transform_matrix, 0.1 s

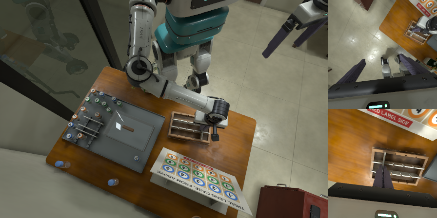R 521 -154 52, -3 2 -100, -55 -84 0, 3. L 420 133 380, 0 0 -100, 0 -100 0, 128. Base. Camera 652 -419 852, -34 15 -93, 38 93 1
right matrix: 0.837 -0.547 -0.031 0.521 -0.546 -0.837 0.021 -0.154 -0.037 -0.001 -0.999 0.052; gripper: 0.003
left matrix: 1.000 0.001 0.000 0.420 0.001 -1.000 0.000 0.133 0.000 0.000 -1.000 0.380; gripper: 0.128
base: 0.000 0.000 0.000

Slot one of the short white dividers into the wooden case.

right matrix: 0.837 -0.546 -0.029 0.520 -0.546 -0.838 0.021 -0.154 -0.036 -0.002 -0.999 0.046; gripper: 0.000
